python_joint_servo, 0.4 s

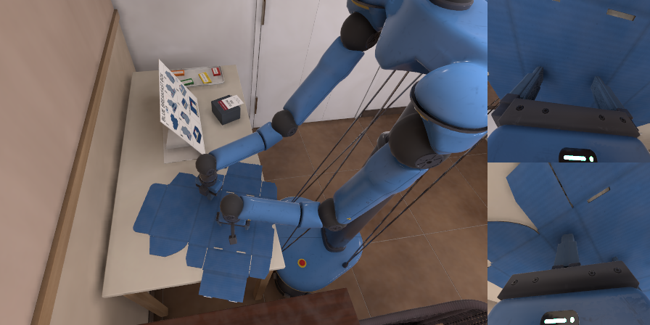R joints -26 30 55 0 -85 -34, 553 15 21, 0 0 -100, -86 50 0, 0. L joints -6 5 90 9 -96 -93, 458 137 17, -3 -16 -99, 98 -18 0, 93. Torso joints 715. Base. Camera 455 564 1002, -3 -59 -80, -100 2 3
right.servo_j([-0.454, 0.532, 0.959, -0.001, -1.490, -0.589])
right.gripper.move(0.000)
left.servo_j([-0.108, 0.091, 1.577, 0.165, -1.680, -1.623])
left.gripper.move(0.093)
torso.move(0.715)
base.move(0.000, 0.000, 0.000)

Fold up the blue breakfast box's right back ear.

right.servo_j([-0.431, 0.510, 1.045, 0.000, -1.558, -0.612])
left.servo_j([-0.103, 0.091, 1.534, 0.172, -1.641, -1.634])
left.gripper.move(0.094)
torso.move(0.714)
